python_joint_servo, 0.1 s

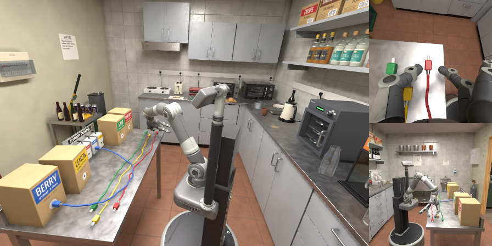R joints -2 26 -31 92 -39 53 137, 615 -374 54, 12 -61 -79, -95 -30 9, 38, tips 0 -32 175, 30 122 159, 0 30 178, -30 125 157. Torso joints 535. Base. Camera -214 890 736, 37 -85 -37, -91 -41 4
arm.servo_j([-0.036, 0.452, -0.544, 1.602, -0.680, 0.920, 2.398])
arm.gripper.move(0.038)
arm.move_thumb(0.000, -0.032, 0.175)
arm.move_index(0.030, 0.122, 0.159)
arm.move_middle(0.000, 0.030, 0.178)
arm.move_ring(-0.030, 0.125, 0.157)
torso.move(0.535)
base.move(0.000, 0.000, 0.000)

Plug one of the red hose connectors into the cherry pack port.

arm.servo_j([-0.019, 0.487, -0.541, 1.606, -0.661, 0.870, 2.420])
arm.gripper.move(0.039)
arm.move_index(0.030, 0.125, 0.157)
arm.move_ring(-0.030, 0.125, 0.156)
